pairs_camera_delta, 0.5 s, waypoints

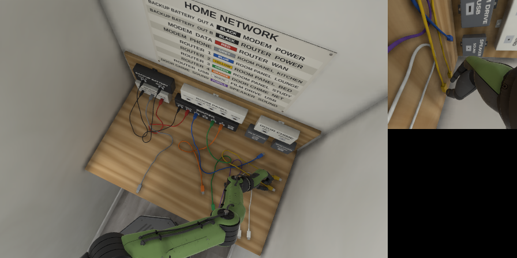R 342 259 1208, 67 56 48, 51 -82 25, 11, tips 15 29 124, 15 66 126, 7 43 74, -10 40 66. Base. Camera 2063, -1 -31 -95

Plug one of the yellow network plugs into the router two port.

position x=+7 y=+10 z=+17 rotation rx=+1.2 ry=-2.8 rz=+1.8 grip=+1 thumb thumb_x=+0 thumb_y=+0 thumb_z=+0 index index_x=+0 index_y=+1 index_z=+0 middle middle_x=+0 middle_y=+0 middle_z=-1 ring ring_x=+0 ring_y=+0 ring_z=+0 | base forward=+0 left=+0 turn_left=+0.0
